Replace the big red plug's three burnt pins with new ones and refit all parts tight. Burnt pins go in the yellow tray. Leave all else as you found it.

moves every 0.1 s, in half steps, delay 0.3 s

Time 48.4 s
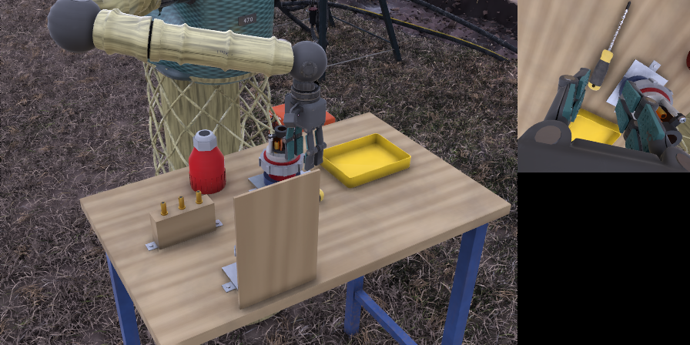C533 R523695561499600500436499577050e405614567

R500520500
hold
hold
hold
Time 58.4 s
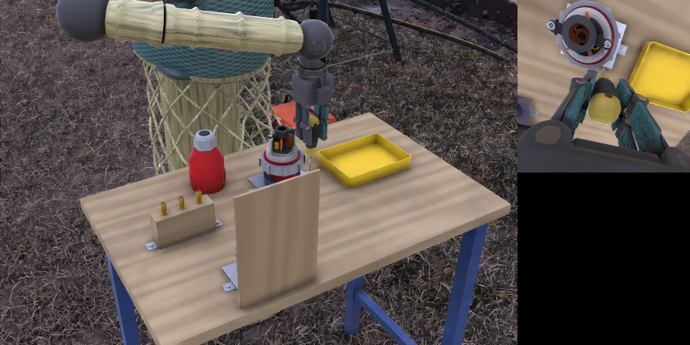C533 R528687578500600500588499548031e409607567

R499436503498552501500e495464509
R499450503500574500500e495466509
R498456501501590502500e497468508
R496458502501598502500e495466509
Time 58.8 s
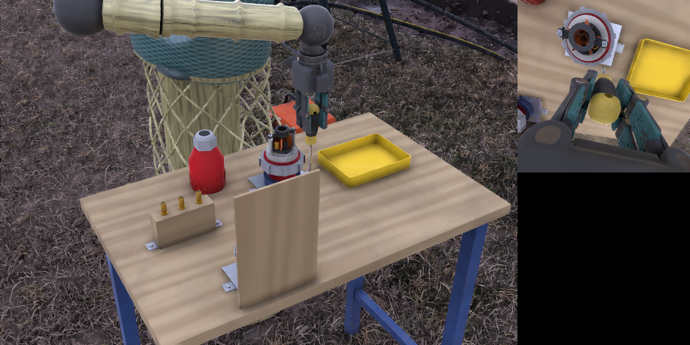C533 R527677578500600500592500539031e408604568

R495458504500600500500e494464511
R496456506500600500500e492462512
R496456506501602502500e497462512
R497458503499602503500e497462512
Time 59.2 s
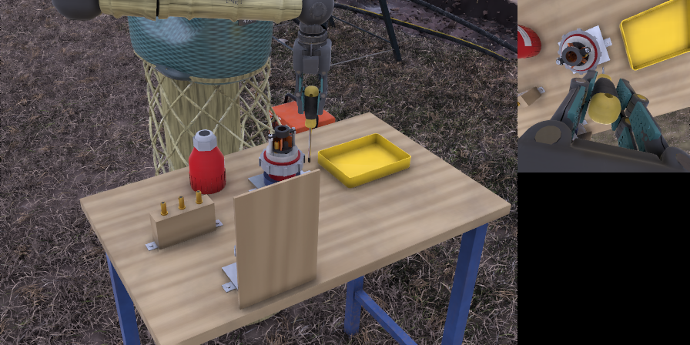C533 R527667578500600500597500475031e407596570

R496460506499600503500e495462513
R493462510501600502500e494460516
R488466517500602500500e489460518
R482474523500602500500e484462518
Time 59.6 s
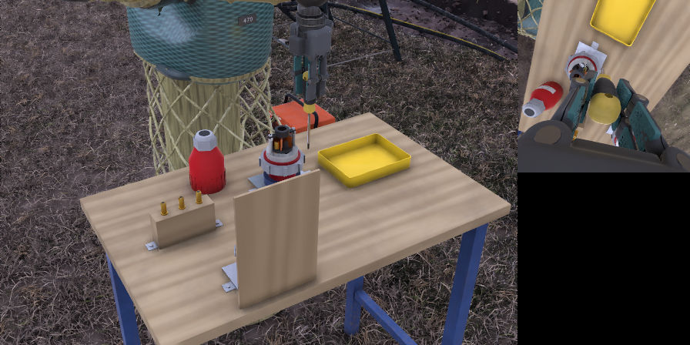C533 R526657579500600500552500415031e406588573

R479478527501602502500e484464518
R478480530501600502500e482464519
R479482527501596502500e483466521
R481484526501586502500e484468518
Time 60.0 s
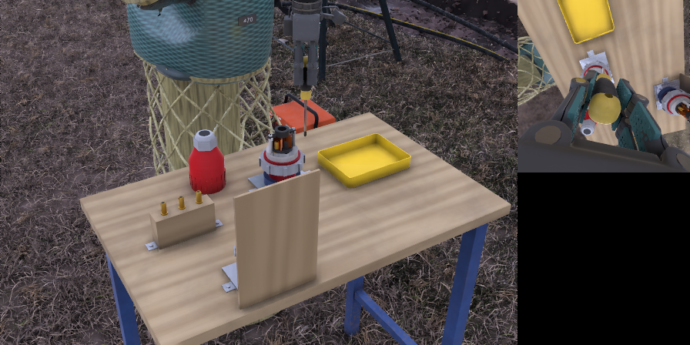C533 R523650583500600499479499402031e403579576

R487490519501566502500e489478514
R492502510501540502500
R498510505500518500500
R501506502500506500500
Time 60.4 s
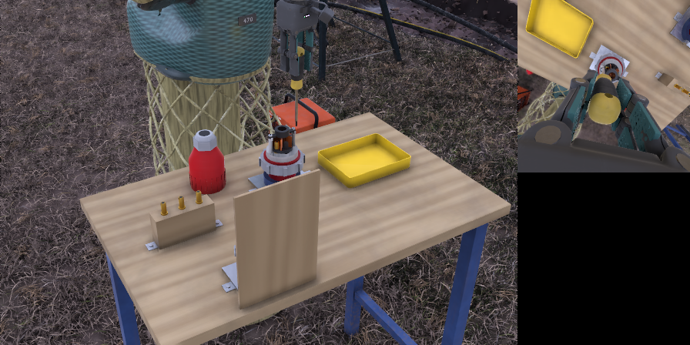C533 R518646589499600500416499445031e399571581

hold
hold
hold
hold
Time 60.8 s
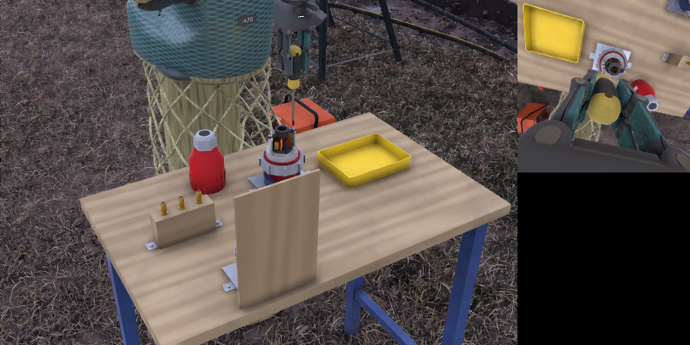C533 R517648590498600501410499457031e399570582

R502500499
R501502497
R502506499
R500508500
R500510500
R501512502499494498500
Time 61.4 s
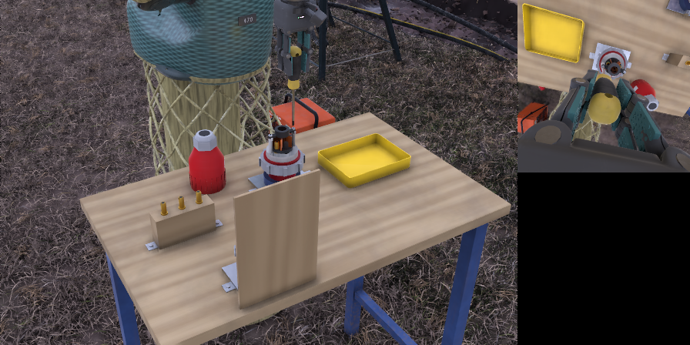C533 R517648590498600501410499457031e399571582

R498510501498456496500e494520492
R496506502498416496500e487534486
R497506499499398498500
R499506498499396498500e496534486
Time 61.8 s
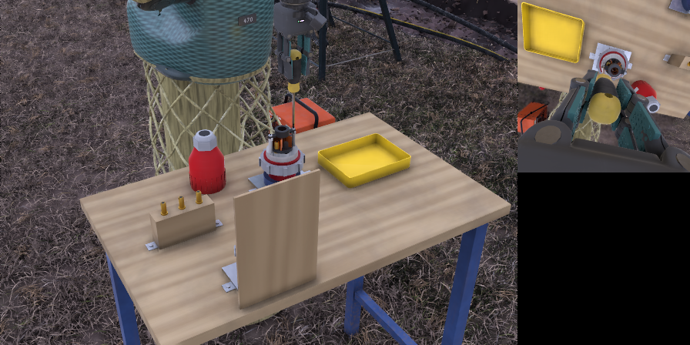C533 R517650590499600501411499455031e399571581

R500506500500396500500
R503506501500396500500e501530487
R503506501500398500500
R500506500500398500500e499532487
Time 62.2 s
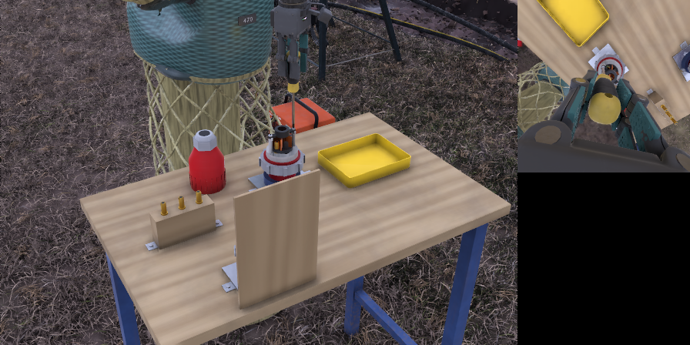C533 R517650590500600500469500405031e397579578

R500506500500396500500
R500506500500396500500e501530488
R501506502500398500500
R501506502500398500500e500528489
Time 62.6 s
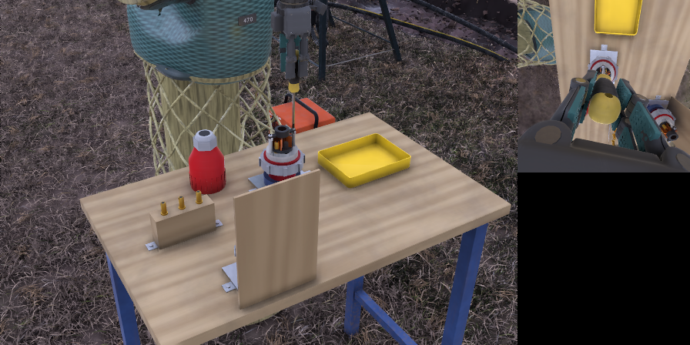C533 R517650590500600500535500406031e398583576

R499506503500396500500
R498506501500396500500e500526491
R498506501500396500500
R501506502499396503500e505524491
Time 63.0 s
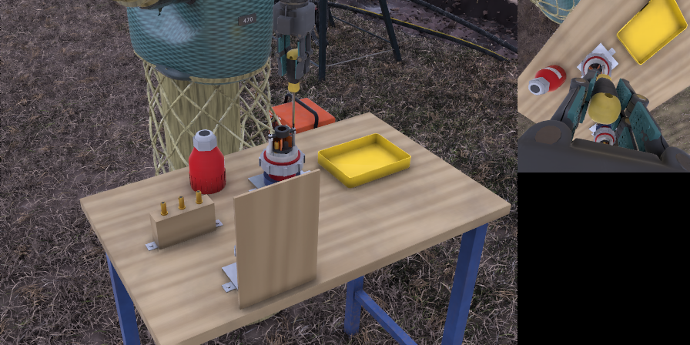C533 R517650590500600500594500466031e397589574

R501506502499398503500
R498506501499398503500e503522492
R498506501498410501500
R498506501498448501500
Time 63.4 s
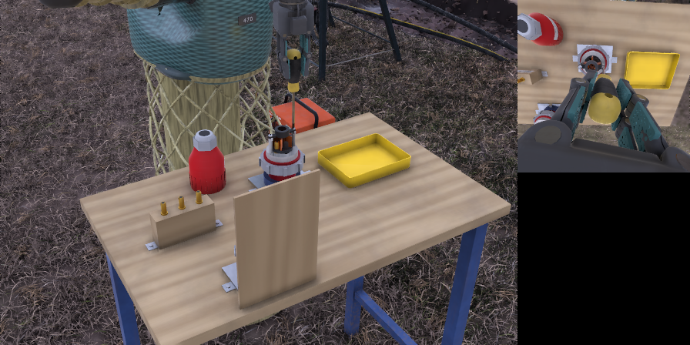C533 R517650590501600500594499533031e398593573

R498506501499482503500
hold
hold
R499496498
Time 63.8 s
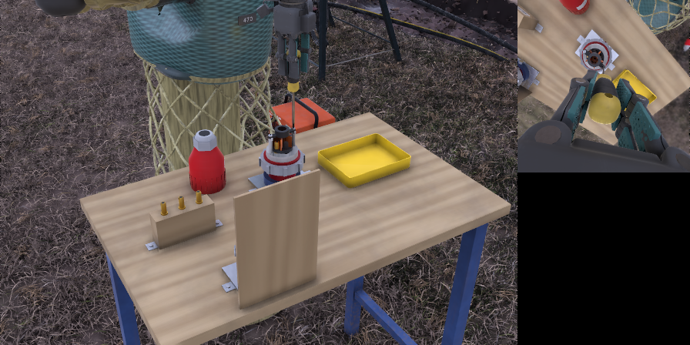C533 R517650590501600500559499581031e398596572

R501488497501508502500
R501486497499544503500e505490502
R501490502499582503500e502484504
R501494502500598500500e499478507
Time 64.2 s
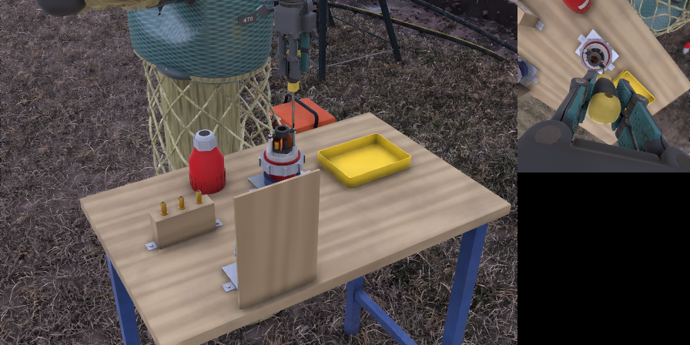C533 R517649590501600500558499582031e398596572

R501496502500602500500
R500500500500602500500e499480507
R502498499500602500500
R500500500502602499500e497480508
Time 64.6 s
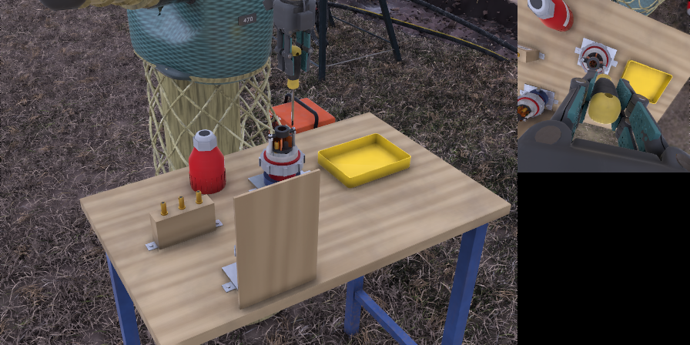C533 R518647590500600500594500534031e398591573

R501498502500602500500
R499498503501602502500e500478509
R500496500501604502500
R500500500500604500500e498478510
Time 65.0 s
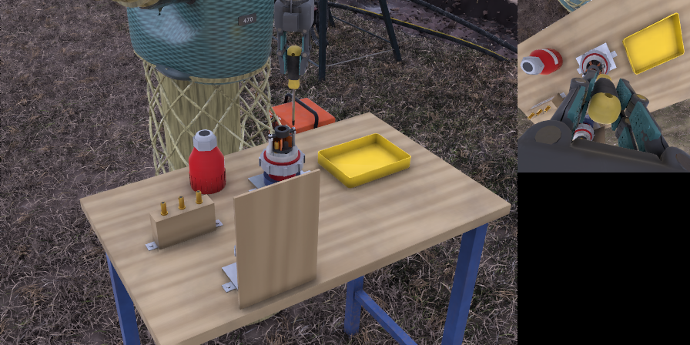C533 R518647589500600500594500467031e398587575

R500498500500602500500
R498500501500602500500e498476510
R499498503500602500500
R501500502500602500500e500474511
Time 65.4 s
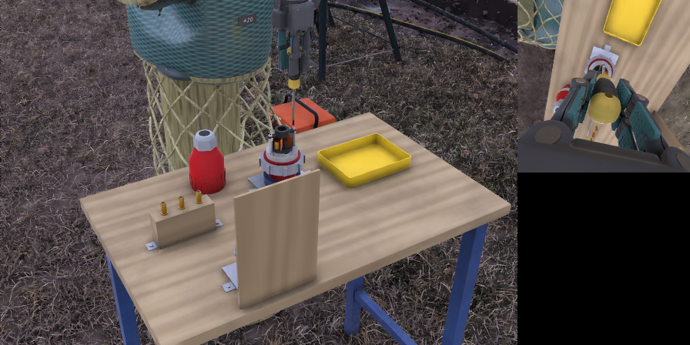C533 R517648589500600500535500406031e397580577

R501498502501602502500
R501498502503602501500e501472513
R499498503500604500500e499474513
R499498503500604500500
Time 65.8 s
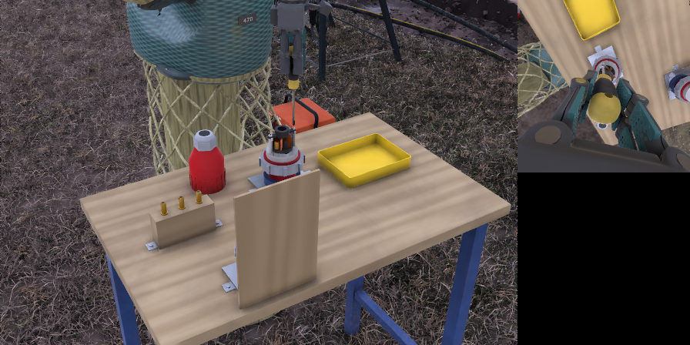C533 R517648589500600500468500405031e397576579

R501498502500602500500e504466518
R501498502500604500500e506468517
R501500502501608502500
R501500502503608501500e510462522
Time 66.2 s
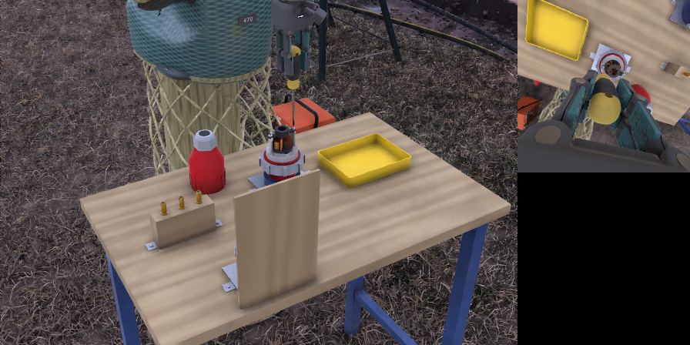C533 R517647590500600500407500464031e398568583

R501498502500600500500e506468519
R501498502500562500500
R501498502500522500500
hold
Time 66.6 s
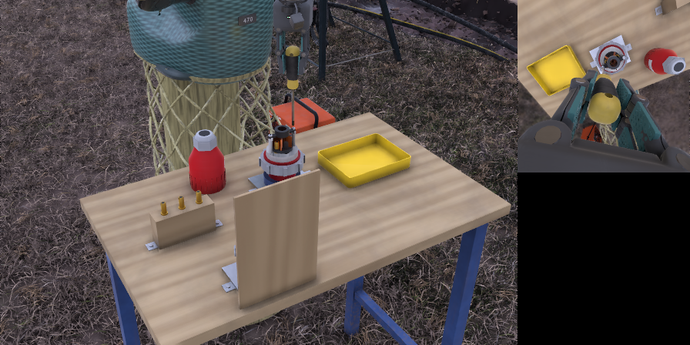C533 R517648590500600500409500542031e400560588

hold
R500504500
R501508502
R503512501
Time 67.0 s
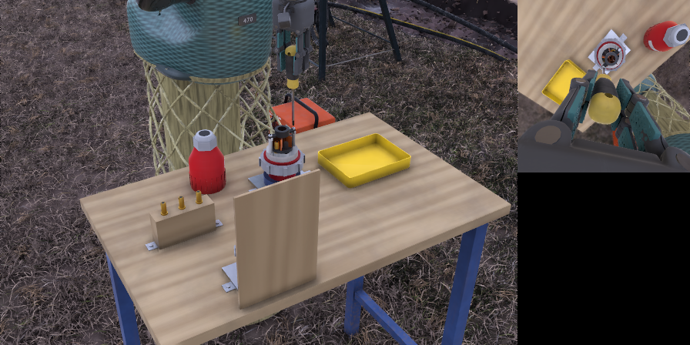C533 R517647590500600500419500558031e400559589

R503514501500492500500
R500510500500456500500e496524486
R500506500499416498500e488538479
R499506498499396498500
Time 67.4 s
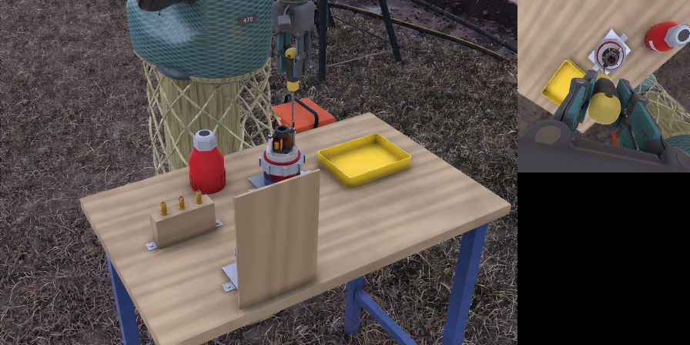C533 R517650590500600500418500557031e401559588

R499506498499392498500e489544476
R500506500499392498500
R500506500499392498500e494540481
R502506499500392500500
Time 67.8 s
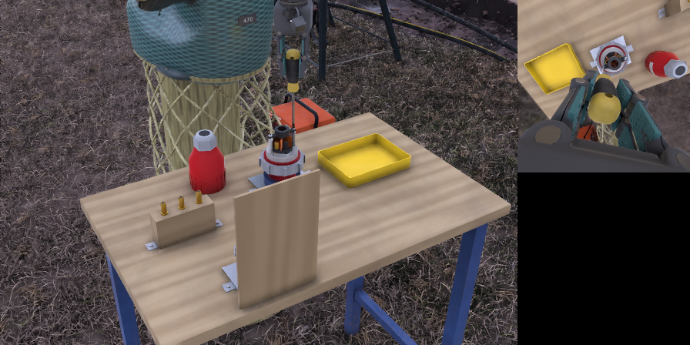C533 R517650590500600500400500499031e399567584

R502506499500392500500e496538482
R500506500500394500500
R499506498499396498500e495536485
R500506500499396498500
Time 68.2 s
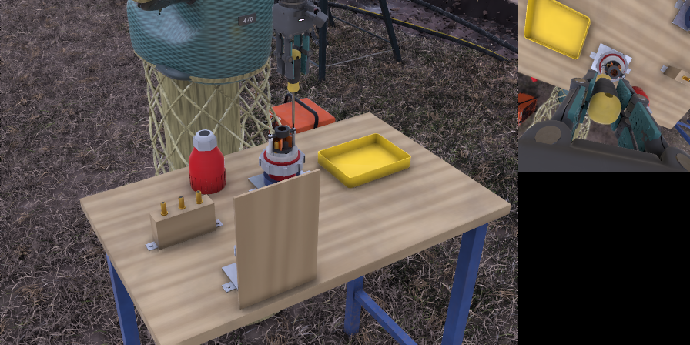C533 R517650590500600500424500434031e398572581

R502506499500396500500e498532486
R502506499500396500500
R502506499500398500500e499530487
R500506500499398498500
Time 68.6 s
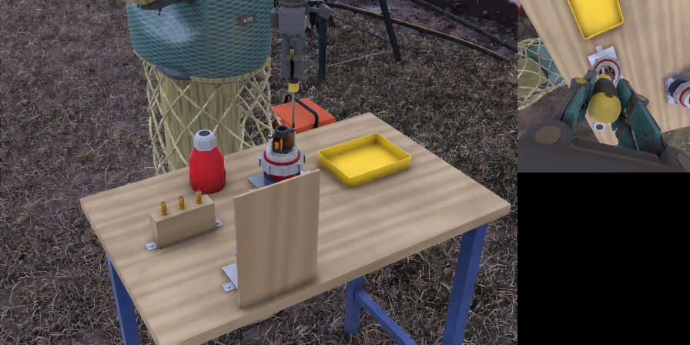C533 R517650590500600500493500400031e398579578

R500506500499396498500e498528490
R500506500498396501500
R502506499498398501500e504526489
R501506502498398501500
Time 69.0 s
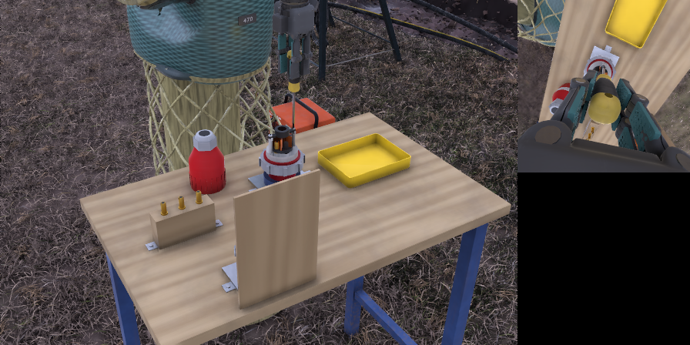C533 R517650589500600500564500423031e398584576

R500506500498396501500e500526491
R500506500500396500500
R500506500500396500500e500526491
R500506500498398501500
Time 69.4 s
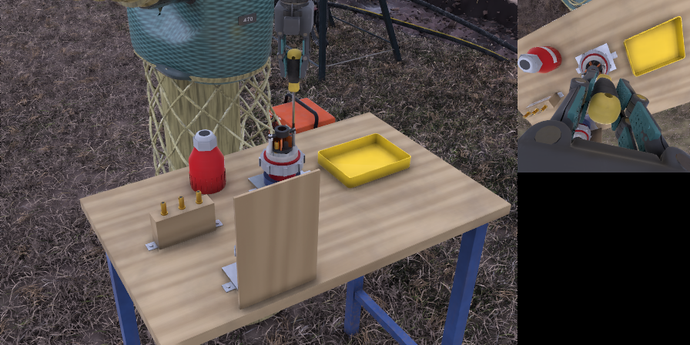C533 R518650590500600500599500490031e398589574

R500506500498410501500e504518494
R500506500498448501500
hold
hold
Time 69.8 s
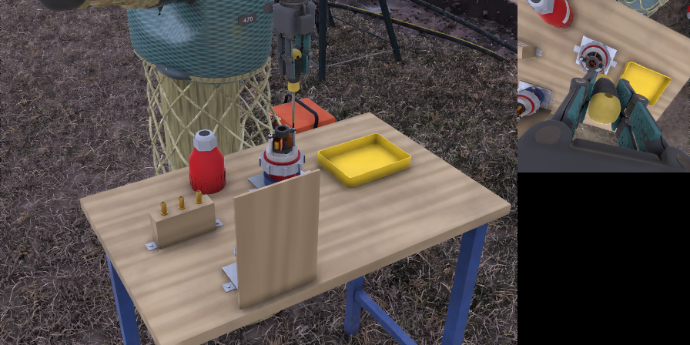C533 R518650590500600500578500562031e398594572

R500496500
R500486500498506501500
R500484500498542501500e502488504
R501490502500580500500e500484504
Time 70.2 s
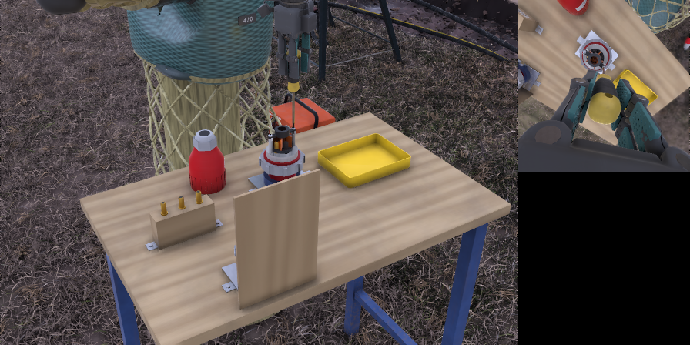C533 R518650590500600500562500578031e398595572

R501496502502598499500e499480507
R502498499501602502500
R500498500501604502500e501476508
R500498500500604500500
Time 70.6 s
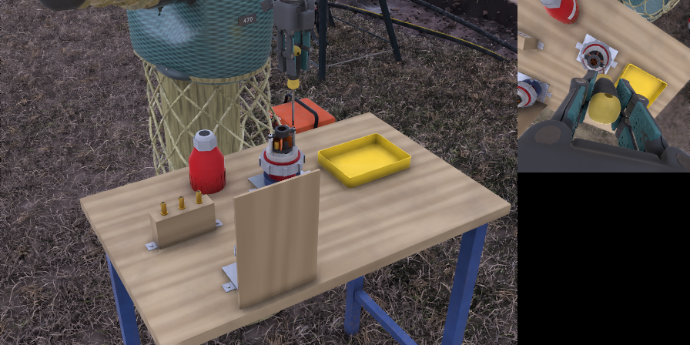C533 R518647590500600500588500547031e398591573

R500498500500602500500e497480508
R500498500500602500500
R500500500500602500500e500478509
R501500502501602502500
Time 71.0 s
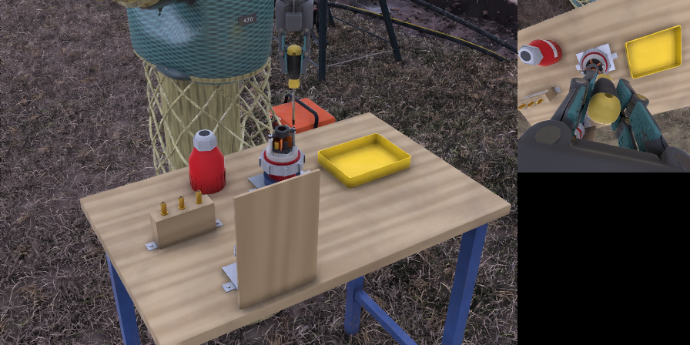C533 R518647589500600500598500481031e398587575

R499498503501602502500e500476509
R498498501500602500500
R500500500500602500500e500476511
R501498502500604500500
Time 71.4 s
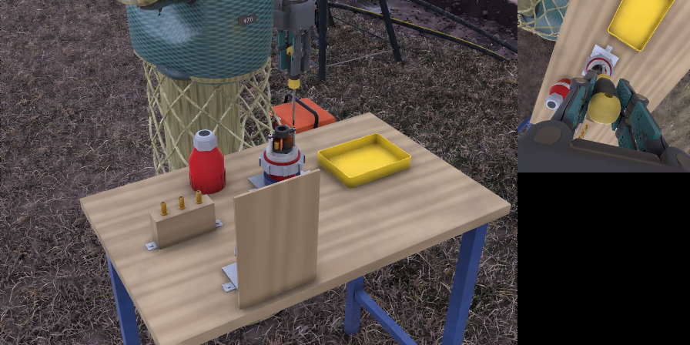C533 R517647589500600500557500418031e398582577

R501498502500604500500e501472513
R499498503500602500500
R499500503503602501500e502472514
R501498502502604499500e502472514
